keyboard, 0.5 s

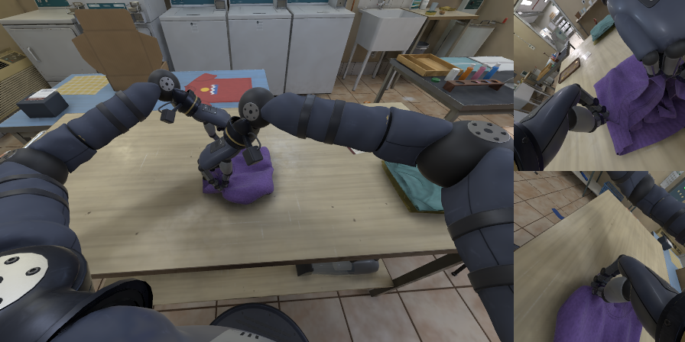R -91 388 305, 5 100 0, -99 5 -9, 0, tips 15 40 125, 24 50 126, 6 52 127, -10 43 56, -22 42 51. L -102 392 467, 10 99 1, -99 10 -9, 0, tips 14 -41 125, 26 -47 125, 5 -51 125, -10 -43 56, -22 -42 51. Base. Head 18 48. Camera 1306, 0 74 67, 100 0 0

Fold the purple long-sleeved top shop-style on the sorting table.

R> f3 L> r1
